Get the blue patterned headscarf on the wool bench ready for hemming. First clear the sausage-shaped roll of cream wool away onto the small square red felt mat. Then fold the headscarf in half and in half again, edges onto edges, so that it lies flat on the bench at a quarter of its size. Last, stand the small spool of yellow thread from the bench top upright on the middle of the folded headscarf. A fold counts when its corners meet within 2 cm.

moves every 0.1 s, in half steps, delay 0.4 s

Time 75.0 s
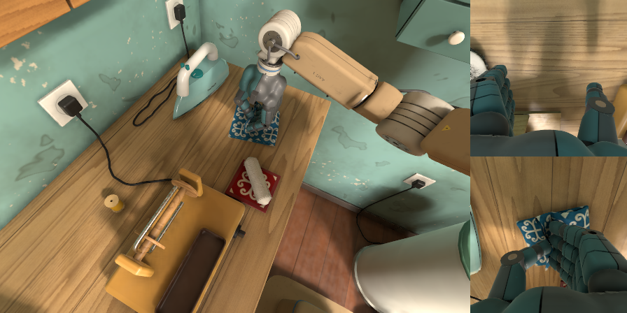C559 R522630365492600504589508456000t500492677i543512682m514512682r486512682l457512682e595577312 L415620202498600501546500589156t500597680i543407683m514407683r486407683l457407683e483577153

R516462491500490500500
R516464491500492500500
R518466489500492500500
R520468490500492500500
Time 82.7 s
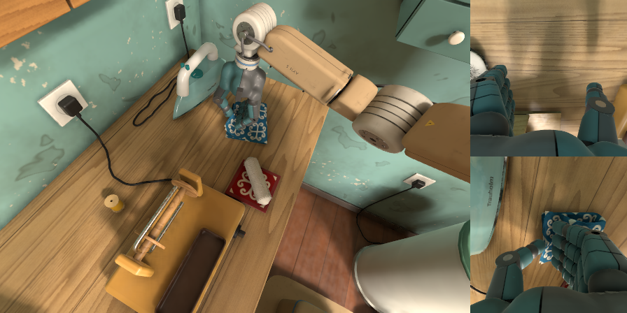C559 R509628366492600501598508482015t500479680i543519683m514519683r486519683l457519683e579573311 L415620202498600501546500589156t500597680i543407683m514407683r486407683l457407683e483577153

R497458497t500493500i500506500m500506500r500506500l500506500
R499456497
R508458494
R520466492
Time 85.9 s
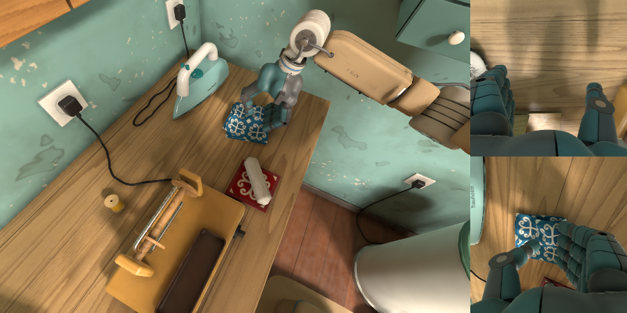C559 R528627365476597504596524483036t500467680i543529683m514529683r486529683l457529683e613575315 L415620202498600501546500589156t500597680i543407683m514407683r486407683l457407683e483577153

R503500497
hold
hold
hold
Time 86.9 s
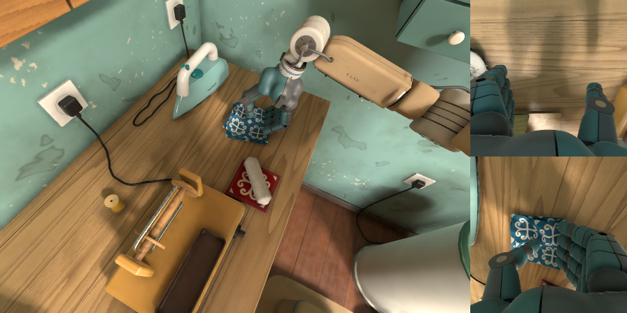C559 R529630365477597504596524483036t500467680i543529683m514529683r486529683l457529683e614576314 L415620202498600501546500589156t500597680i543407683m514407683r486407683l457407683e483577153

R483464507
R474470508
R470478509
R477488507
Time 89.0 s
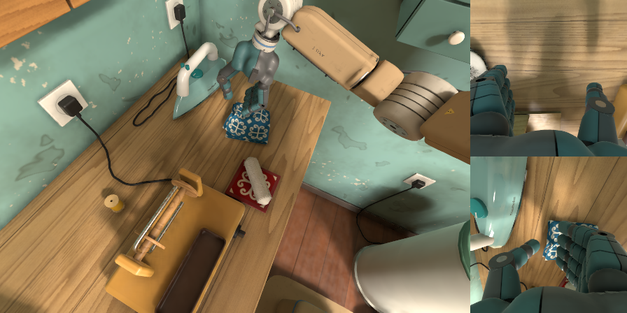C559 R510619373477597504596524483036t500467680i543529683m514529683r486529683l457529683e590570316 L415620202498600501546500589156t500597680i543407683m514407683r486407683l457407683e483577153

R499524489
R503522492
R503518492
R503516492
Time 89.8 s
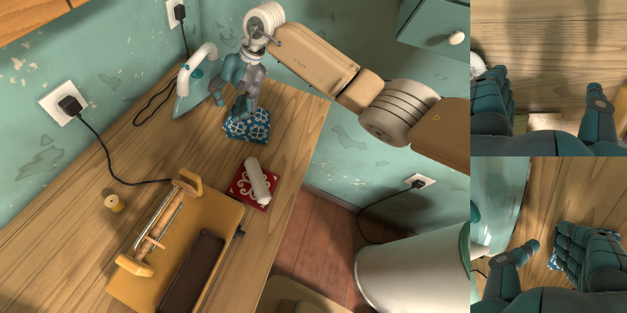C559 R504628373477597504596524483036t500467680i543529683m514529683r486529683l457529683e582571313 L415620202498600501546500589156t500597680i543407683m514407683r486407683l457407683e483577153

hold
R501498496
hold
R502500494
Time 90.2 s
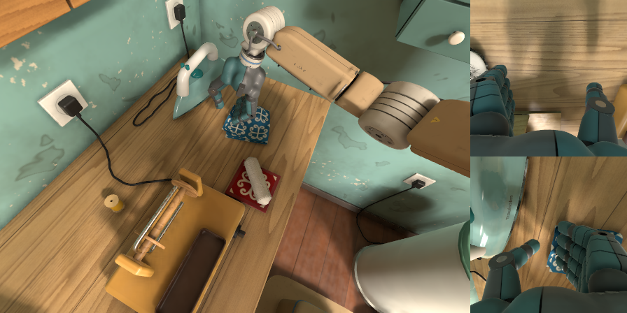C559 R504630373477597504596524483036t500467680i543529683m514529683r486529683l457529683e583572312 L415620202498600501546500589156t500597680i543407683m514407683r486407683l457407683e483577153

R502502494
hold
R501502496
hold
hold
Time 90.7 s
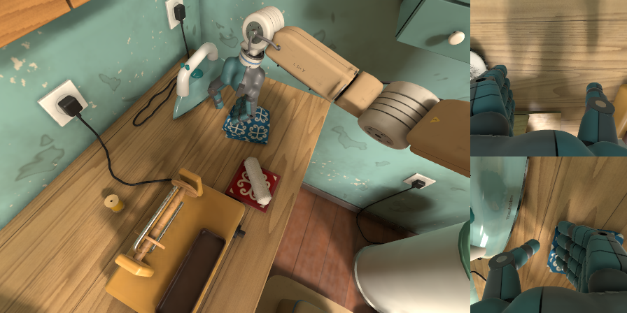C559 R504630373477597504596524483036t500467680i543529683m514529683r486529683l457529683e582572312 L415620202498600501546500589156t500597680i543407683m514407683r486407683l457407683e483577153

R504500495
R504496495m500501500
R504490495499500502500r500501500l500501500
R504478495499498502500
R505468493502492501500t500497500i500503500m500503500r500503500l500503500
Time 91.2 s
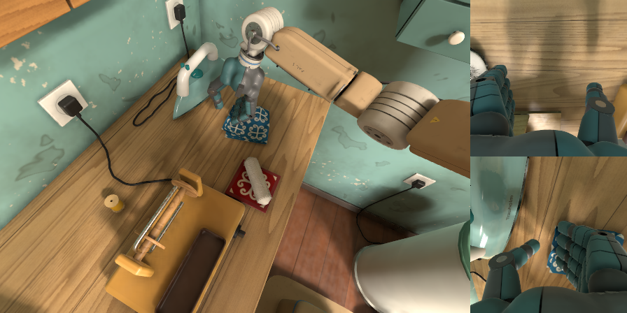C559 R504631373477597504596524483036t500467680i543529683m514529683r486529683l457529683e582572312 L415620202498600501546500589156t500597680i543407683m514407683r486407683l457407683e483577153

R507464492503482497500t500491500i500509500m500509500r500509500l500509500
R510466491504472495500t500488500i500512500m500512500r500512500l500512500
R508470490506462496500
R508480488506456496500t500493500
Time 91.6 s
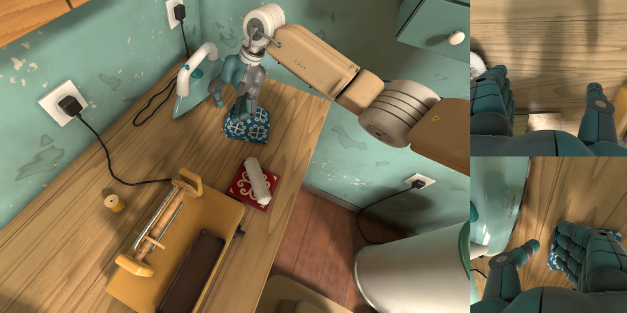C559 R504628373476597503596524485036t500467680i543529683m514529683r486529683l457529683e582571313 L415620202498600501546500589156t500597680i543407683m514407683r486407683l457407683e483577153

R506490487506454496500
R504496489506454496500
R504500489506454494500
R506500489508454494500
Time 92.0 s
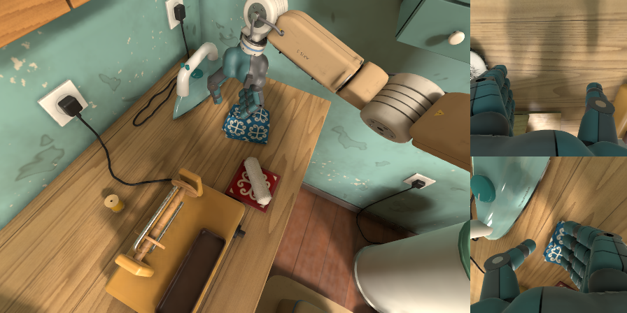C559 R505621372479598502597521509057t500458680i543541683m514541683r486541683l457541683e583569314 L415620202498600501546500589156t500597680i543407683m514407683r486407683l457407683e483577153

R505500491508454496500
R505500491506456496500
R504500489506456494500
R504500489508454494500
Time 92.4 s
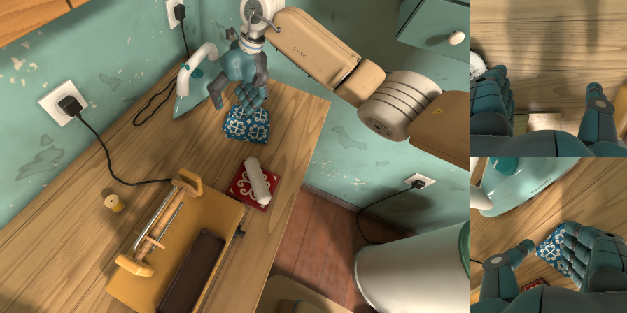C559 R506621370483599500589515544060t500456680i543542683m514542683r486542683l457542683e580568314 L415620202498600501546500589156t500597680i543407683m514407683r486407683l457407683e483577153

R504500489508454494500
R506500489506454494500
R506500489506456496500
R506500489506462496500
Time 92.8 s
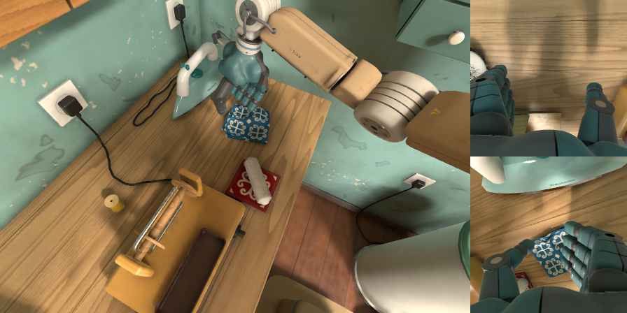C559 R506621369488599499568509573060t500455680i543542683m514542683r486542683l457542683e578568313 L415620202498600501546500589156t500597680i543407683m514407683r486407683l457407683e483577153

R505500491505472498500
R503498492503482499500
R504498495501492498500
R502498494
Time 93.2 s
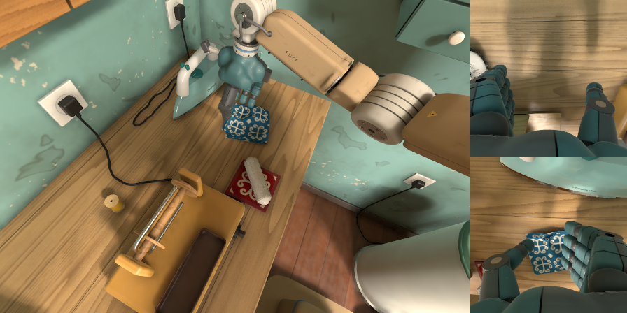C559 R507622368492600501540502592060t500455680i543542683m514542683r486542683l457542683e577568312 L415620202498600501546500589156t500597680i543407683m514407683r486407683l457407683e483577153

hold
hold
R501500496
R498506499501500498500
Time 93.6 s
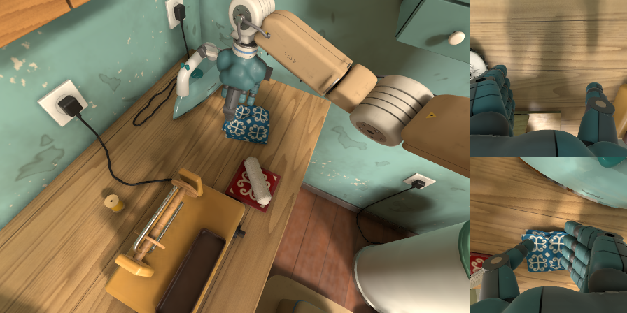C559 R507622367493600501528500596060t500455680i543542683m514542683r486542683l457542683e576569312 L415620202498600501546500589156t500597680i543407683m514407683r486407683l457407683e483577153

R493510502502500494500
R491514501502500494500
R494516498502500494500
R499516497501502496500
R502516494
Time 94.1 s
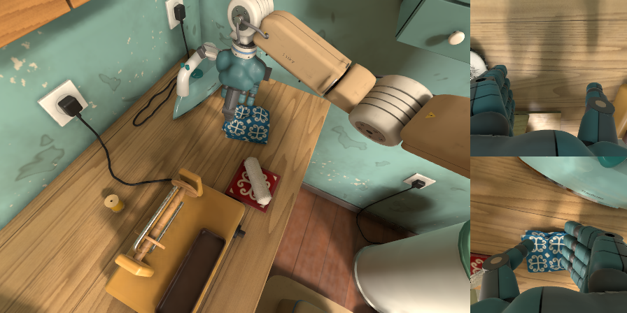C559 R507623368494600501528500596060t500455680i543542683m514542683r486542683l457542683e575568311 L416620202498600501546500589156t500597680i543407683m514407683r486407683l457407683e483577153

R505514493
R505514491502500501500
R505510493
R505508493
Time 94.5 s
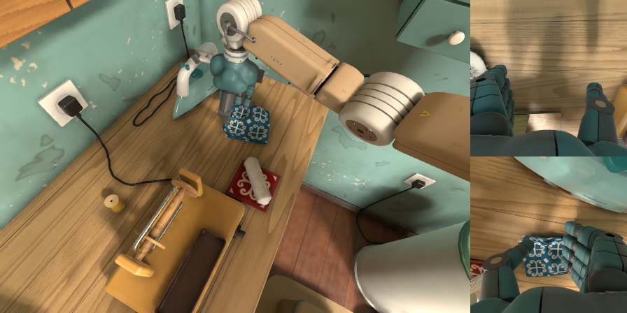C559 R505627369499600502529499596060t500455680i543542683m514542683r486542683l457542683e569566310 L415620202498600501546500589156t500597680i543407683m514407683r486407683l457407683e483577153

R505504493
R505500491500500500500
hold
R505496493
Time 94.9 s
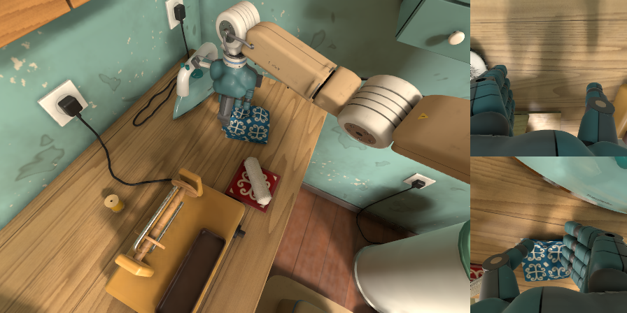C559 R505630369499600502529498596061t500455680i543542683m514542683r486542683l457542683e568567309 L415620202498600501546500589156t500597680i543407683m514407683r486407683l457407683e483577153

hold
hold
R505498493
R505500493
R505502493
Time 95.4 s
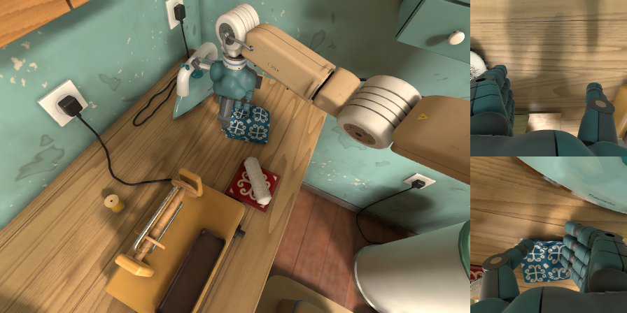C559 R505631369499600502528498596061t500455680i543542683m514542683r486542683l457542683e568567309 L415620202498600501546500589156t500597680i543407683m514407683r486407683l457407683e483577153

R505502491
R507502492
R506502494
hold
hold
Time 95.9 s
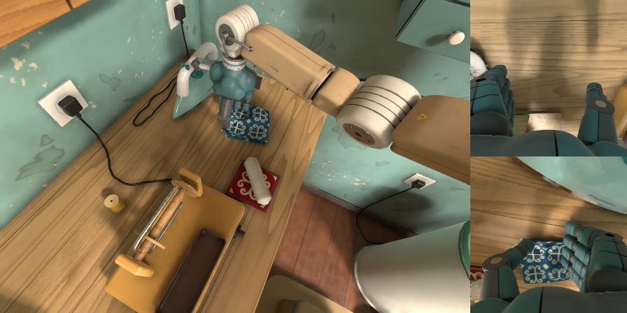C559 R505632369499600502528498596061t500455680i543542683m514542683r486542683l457542683e568567309 L415620202498600501546500589156t500597680i543407683m514407683r486407683l457407683e483577153

hold
hold
R505500491499500502500t500499500
R505500491495500502500
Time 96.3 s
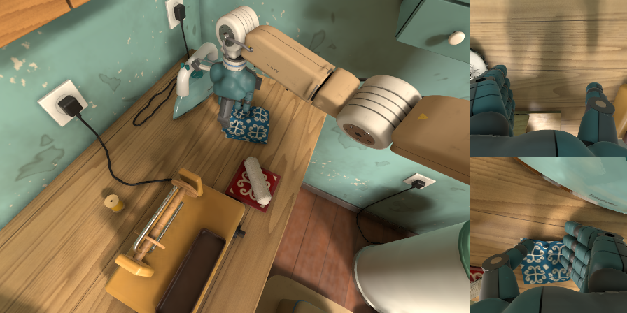C559 R505632369499600502528498596061t500455680i543542683m514542683r486542683l457542683e568567309 L415620202498600501546500589156t500597680i543407683m514407683r486407683l457407683e483577153

hold
hold
Rr500501500l500501500
R505500491
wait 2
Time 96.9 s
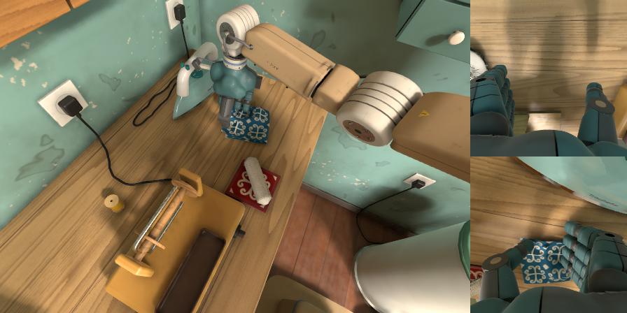C559 R505632369499600500528501596061t500455680i543542683m514542683r486542683l457542683e567565309 L415620202498600501546500589156t500597680i543407683m514407683r486407683l457407683e483577153

hold
R506502489502500501500
R506502489503500499500
Rl500502500
R506500489t500498500i500502500m500502500r500503500l500503500
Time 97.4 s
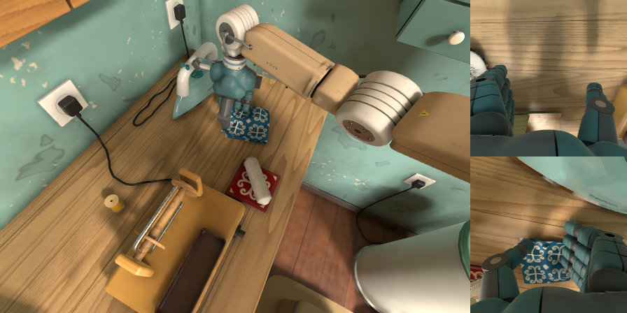C559 R505632369499600500528501596061t500455680i543542683m514542683r486542683l457542683e566565309 L415620202498600501546500589156t500597680i543407683m514407683r486407683l457407683e483577153

Rr500504500l500504500
R506500487t500497500
R505500487t500495500i500503500m500503500r500505500l500505500
R505498487i500501500m500501500
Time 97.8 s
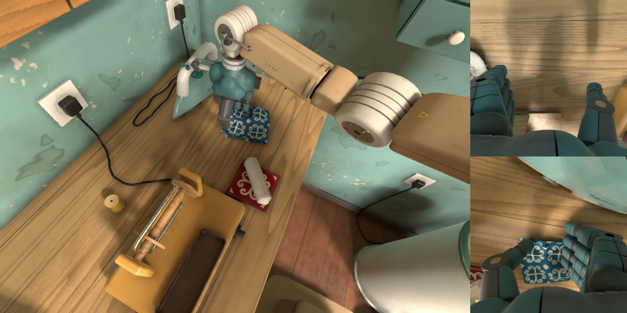C559 R505632369500600501528499596061t500455680i543542683m514542683r486542683l457542683e566565309 L415620202498600501546500589156t500597680i543407683m514407683r486407683l457407683e483577153

R505500487t500493500i500504500m500504500r500507500l500507500
R505500487i500501501m500501501r500506501l500506501
R505500487t500491501i500504501m500504501r500509501l500509501
R505500487i500502500m500502500
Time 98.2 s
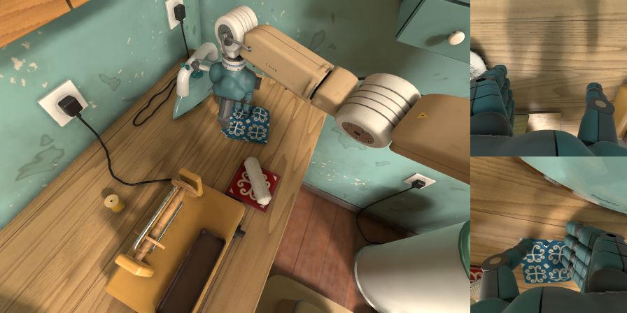C559 R505632369500600501528499596064t500454680i543544683m514544683r486544683l457544683e567566308 L415620202498600501546500589156t500597680i543407683m514407683r486407683l457407683e483577153

Rt500495500r500507500l500507500
hold
Rt500501500r500501500l500501500
Rt500509500i500495500m500495500r500496500l500496500
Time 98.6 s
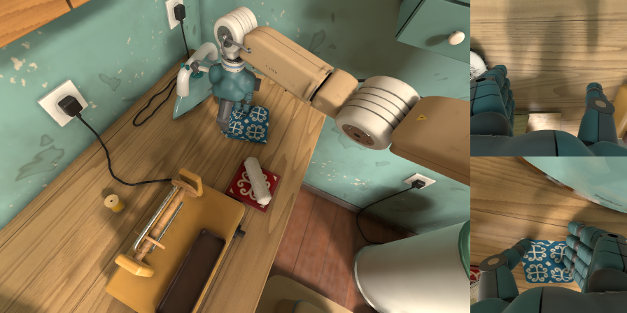C559 R504632367500600501528499596075t500448680i543549684m514549684r486549684l457549684e567567308 L415620202498600501546500589156t500597680i543407683m514407683r486407683l457407683e483577153

Rt500516498i500493499m500493499r500493499l500493499
Rt500518497i500492499m500492499r500492499l500492499
Rt500513498i500493499m500493499r500493499l500493499
Rt500510499i500492500m500492500r500492500l500492500
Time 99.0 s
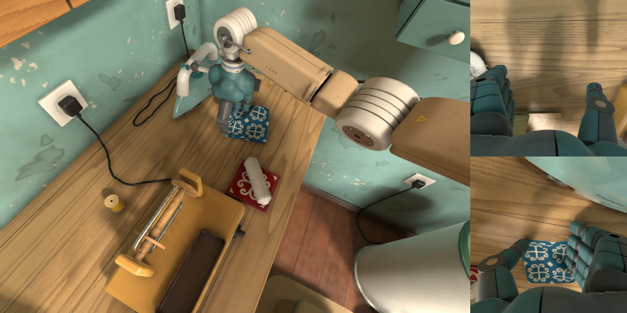C559 R504632367500600501528499596082t500444680i543552684m514552684r486552684l457552684e567567308 L415620201498600501546500589156t500597680i543407683m514407683r486407683l457407683e483577153

Ri500493500m500493500r500493500l500493500
Ri500494500m500494500r500494500l500494500
Ri500496500m500496500r500496500l500496500
Rt500500501i500497500m500497500r500497500l500497500
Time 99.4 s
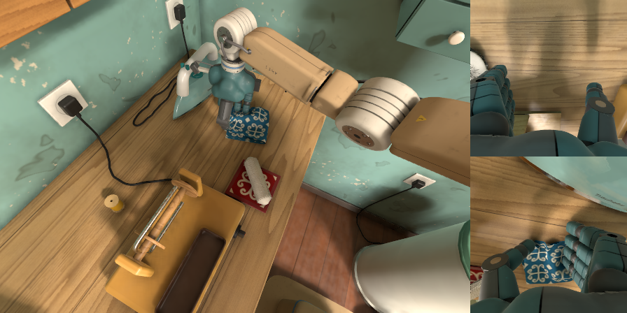C559 R504633367500600501528499596060t500459679i543544683m514544683r486544683l457544683e567567308 L415620202498600501546500589156t500597680i543407683m514407683r486407683l457407683e483577153

Rt500499501
Rt500498501
hold
R505496493t500498501
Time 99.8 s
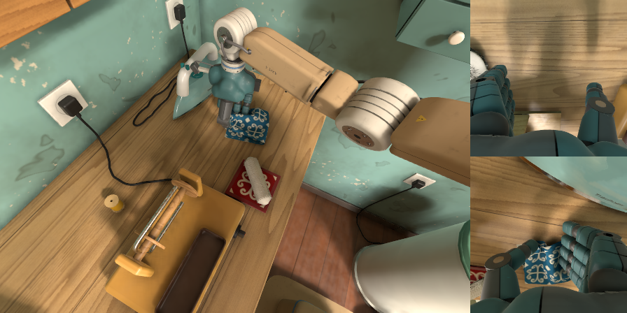C559 R504632367500600501528499596047t500464679i543537683m514537683r486537683l457537683e567567308 L415620202498600501546500589156t500597680i543407683m514407683r486407683l457407683e483577153

R505494493
R505486491
R507478492
R507468492i500500501m500500501r500500501l500500501
R507462492t500494501i500505501m500505501r500505501l500505501
R510460491t500489500i500511500m500511500r500511500l500511500
R507474492t500486500i500513500m500513500r500513500l500513500
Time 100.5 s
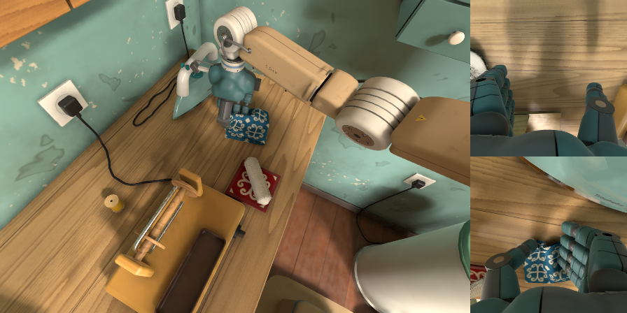C559 R504632367500600501528499596048t500462680i543536683m514536683r486536683l457536683e568567308 L415620202498600501546500589156t500597680i543407683m514407683r486407683l457407683e483577153

hold
R504498495
hold
L503500497
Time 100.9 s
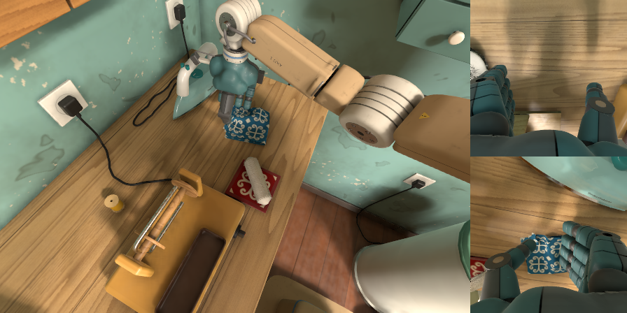C559 R505624366500600501528499596056t500458681i543540684m514540684r486540684l457540684e570567310 L415620202498600501546500589156t500597680i543407683m514407683r486407683l457407683e483577153

R506498489
R510498484497498501500
R514498477496494501500
R517498470493492502500
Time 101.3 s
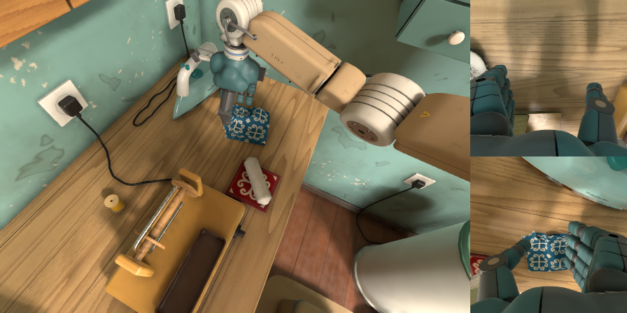C559 R505623366500600501528499596075t500448680i543549683m514549683r486549683l457549683e570567310 L415620202498600501546500589156t500597680i543407683m514407683r486407683l457407683e483577153

R519498462493492502500
R522500461491492501500
R521504463491492501500
R517508468493494502500
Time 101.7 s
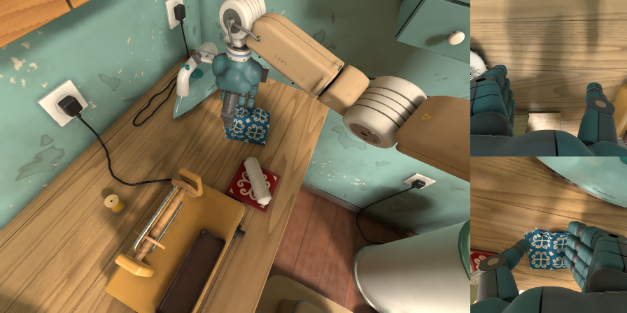C559 R507623363499600499525502597076t500448680i543549683m514549683r486549683l457549683e572568310 L416620202498600501546500589156t500597680i543407683m514407683r486407683l457407683e483577153

R515514475496496501500
R508516482
R503518484
R503516486
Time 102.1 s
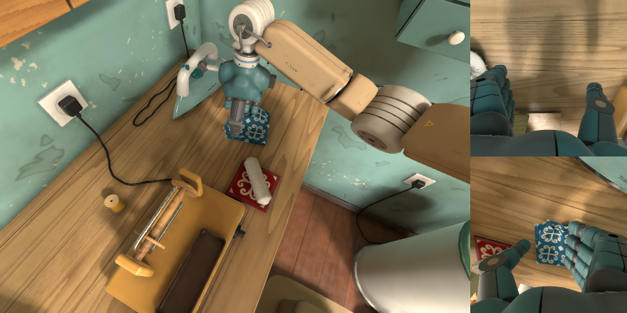C559 R511623357499600494520507598076t500448680i543549683m514549683r486549683l457549683e578573310 L416620202498600501546500589156t500597680i543407683m514407683r486407683l457407683e483577153

R502514488
R501512490
R501510490
R501506492
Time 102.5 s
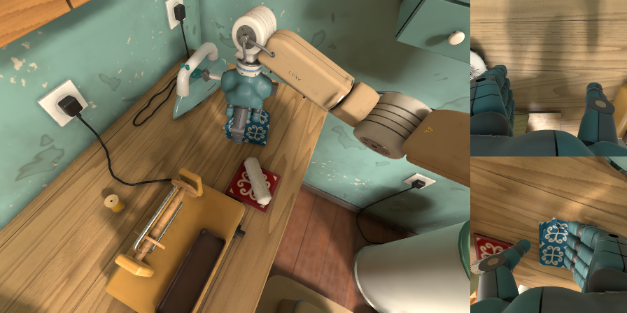C559 R512627353498600492518508598076t500448680i543549683m514549683r486549683l457549683e581576309 L416620202498600501546500589156t500597680i543407683m514407683r486407683l457407683e483577153

R501502496
R501500496
hold
hold
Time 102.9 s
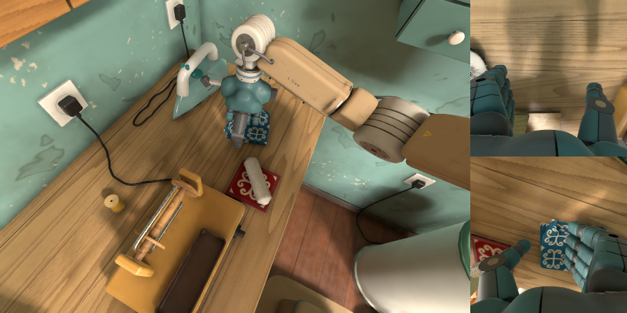C559 R512630351499600491518509598076t500448680i543549683m514549683r486549683l457549683e582578308 L416620202498600501546500589156t500597680i543407683m514407683r486407683l457407683e483577153

hold
hold
R503500497
R501502496
R501502496
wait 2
R502494494
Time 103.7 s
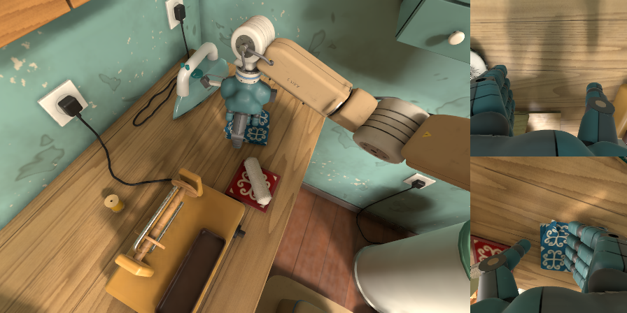C559 R512631351499600492518509598076t500448680i543549683m514549683r486549683l457549683e582578308 L416620202498600501546500589156t500597680i543407683m514407683r486407683l457407683e483577153

R503488492
R501478490
R503474486
R502476477
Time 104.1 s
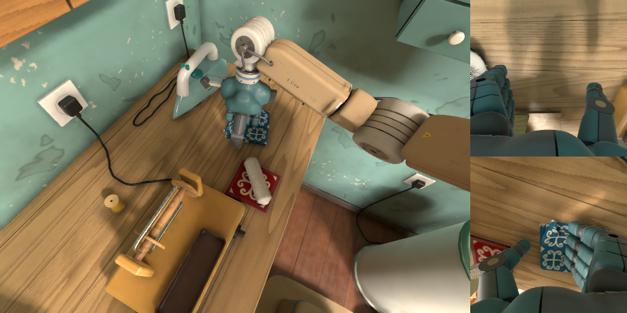C559 R512631351499600492518509598076t500448680i543549683m514549683r486549683l457549683e581578308 L416620202498600501546500589156t500597680i543407683m514407683r486407683l457407683e483577153

R500484470
R500496468
R499506472
R499512478
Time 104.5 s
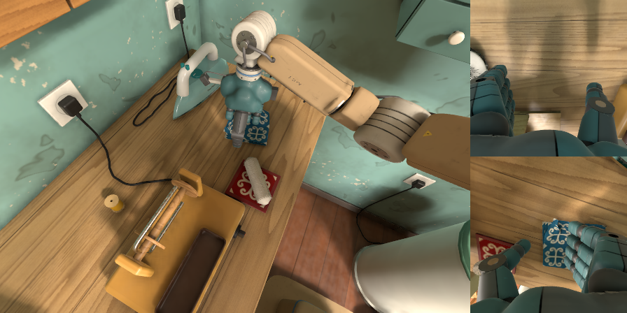C559 R512627350498600492518508598076t500448680i543549683m514549683r486549683l457549683e582578308 L416620202498600501546500589156t500597680i543407683m514407683r486407683l457407683e483577153

R500512483
R500512483
R500512483
R499512485
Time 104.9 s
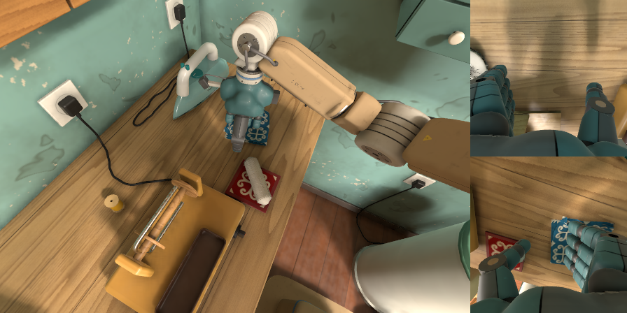C559 R512626344498600492518508598076t500448680i543549683m514549683r486549683l457549683e583580307 L416620201498600501546500589156t500597680i543407683m514407683r486407683l457407683e483577153

R500510487
R501508490
R501506492
hold
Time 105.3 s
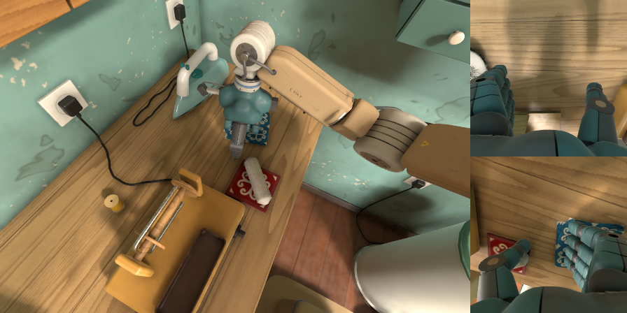C559 R511629341498600492518509598076t500448680i543549683m514549683r486549683l457549683e583582305 L416620202498600501546500589156t500597680i543407683m514407683r486407683l457407683e483577153

hold
hold
R501494496
R501490496
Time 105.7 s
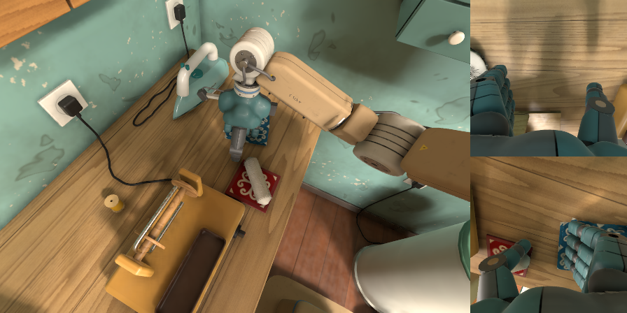C559 R511631340499600492518509598076t500448680i543549683m514549683r486549683l457549683e583584304 L416620202498600501546500589156t500597680i543407683m514407683r486407683l457407683e483577153

R499484497
R494478500499500502500
R484476503501500504500
R475476506502500507500
R463480510501500509500
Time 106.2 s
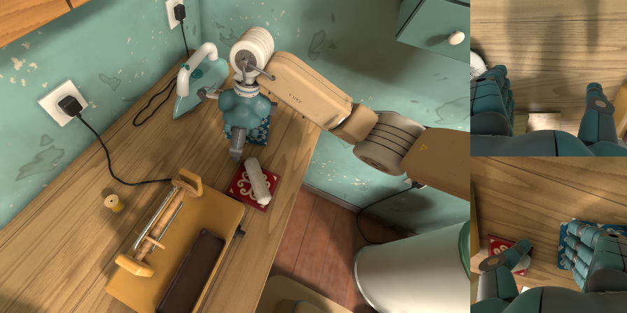C559 R511630340498600492518509598076t500448680i543549683m514549683r486549683l457549683e583584304 L416620202498600501546500589156t500597680i543407683m514407683r486407683l457407683e483577153

R453482513501500509500
R451488515502500507500
R451494515502500505500
R453498513
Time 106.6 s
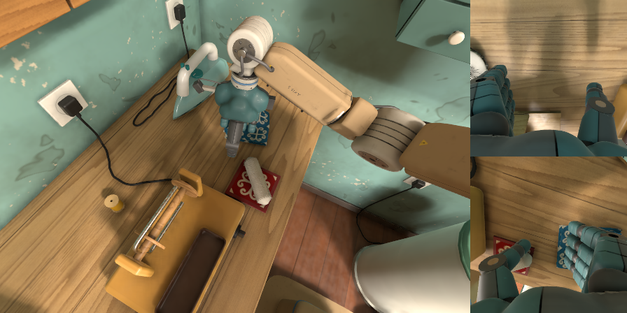C559 R507625341495600492518509598076t500448680i543549683m514549683r486549683l457549683e581581305 L416620202498600501546500589156t500597680i543407683m514407683r486407683l457407683e483577153

R458500511
R470500507
R483500500
R494500498
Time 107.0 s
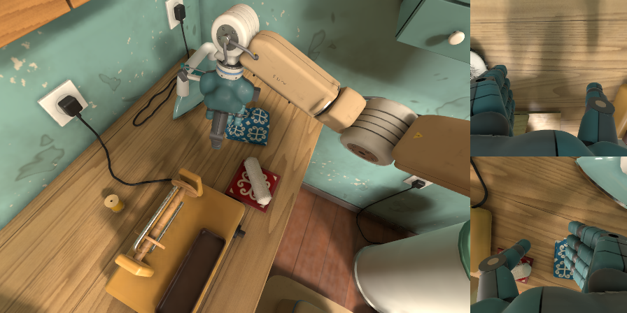C559 R496623345491599492517510598076t500448680i543549683m514549683r486549683l457549683e572575305 L416620202498600501546500589156t500597680i543407683m514407683r486407683l457407683e483577153

hold
hold
hold
hold
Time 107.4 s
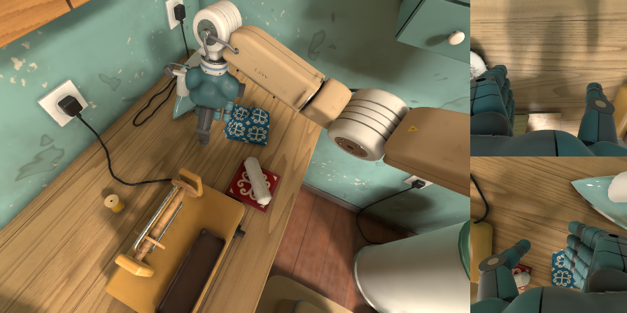C559 R489623348491599492517510598076t500448680i543549683m514549683r486549683l457549683e563570304 L415620202498600501546500589156t500597680i543407683m514407683r486407683l457407683e484578153

R503500492
R500502487
R498506480
R495508477
R497510478
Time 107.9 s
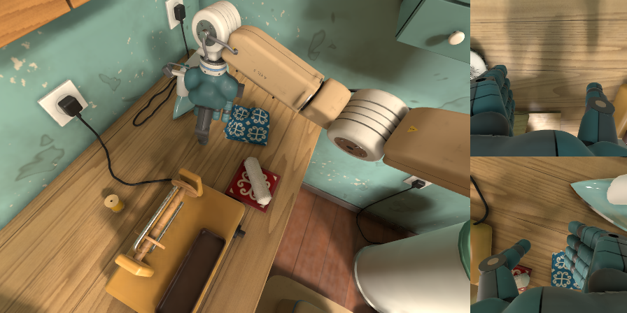C559 R488623348490599493517509598076t500448680i543549683m514549683r486549683l457549683e563570304 L416620202498600501546500589156t500597680i543407683m514407683r486407683l457407683e483577153

R498512482
R502514488
R503514492
R504514495
